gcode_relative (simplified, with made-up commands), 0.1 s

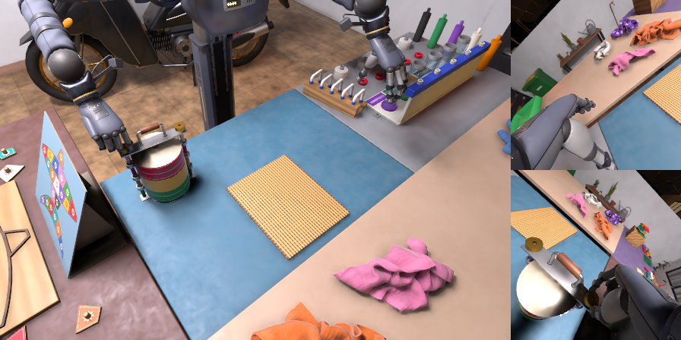R 389 -535 227, -1 0 -100, 99 15 -1, 10, tips 6 29 125, 24 62 125, 7 45 69, -10 42 62, -22 41 55. L 630 126 293, 0 0 -100, -100 0 0, 96, tips 15 12 123, 21 -106 124, 4 -106 125, -13 -107 122, -28 -104 102. Base. Camera 1056 -576 818, -53 37 -76, 56 83 1

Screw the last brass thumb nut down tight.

T1 G91 G1 X0.0 Y0.0 Z0.0 A0.0 B0.0 C0.0 S0.0
T1 M100 (thumb) 1.1 0.3 -0.5
T1 M100 (index) -1.9 0.2 -0.1
